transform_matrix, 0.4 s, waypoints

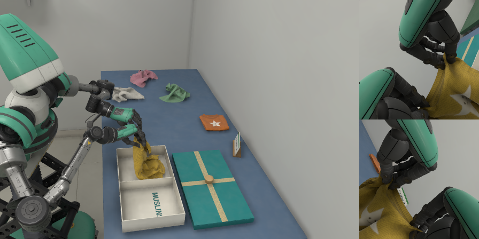R 505 -23 201, 59 15 -79, 50 70 51, 0, tips 15 38 124, 22 53 126, 4 52 127, -13 47 122, -28 49 110. L 480 69 200, 59 15 -80, -78 38 -50, 0, tips 15 -41 123, 23 -51 126, 3 -49 126, -13 -47 121, -27 -49 109. Base. Camera 647 -1101 990, 1 85 -52, 100 3 7
right matrix: -0.628 0.504 0.593 0.505 0.700 0.698 0.147 -0.023 -0.340 0.508 -0.792 0.201; gripper: 0.000; thumb: 0.015 0.038 0.124; index: 0.022 0.053 0.126; middle: 0.004 0.052 0.127; ring: -0.013 0.047 0.122; little: -0.028 0.049 0.110
left matrix: -0.233 -0.777 0.585 0.480 -0.911 0.384 0.148 0.069 -0.340 -0.499 -0.797 0.200; gripper: 0.000; thumb: 0.015 -0.041 0.123; index: 0.023 -0.051 0.126; middle: 0.003 -0.049 0.126; ring: -0.013 -0.047 0.121; little: -0.027 -0.049 0.109
base: 0.000 0.000 0.000

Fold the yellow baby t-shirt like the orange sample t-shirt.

right matrix: -0.648 0.535 0.541 0.487 0.693 0.709 0.129 -0.030 -0.314 0.459 -0.831 0.187; thumb: 0.021 0.078 0.101; index: 0.018 0.027 0.113; middle: 0.005 0.036 0.118
left matrix: -0.254 -0.808 0.533 0.462 -0.915 0.379 0.138 0.064 -0.313 -0.452 -0.835 0.188; thumb: 0.021 -0.078 0.101; index: 0.017 -0.025 0.112; middle: 0.005 -0.036 0.119; ring: -0.013 -0.048 0.122; little: -0.027 -0.050 0.109
base: 0.000 0.001 0.000
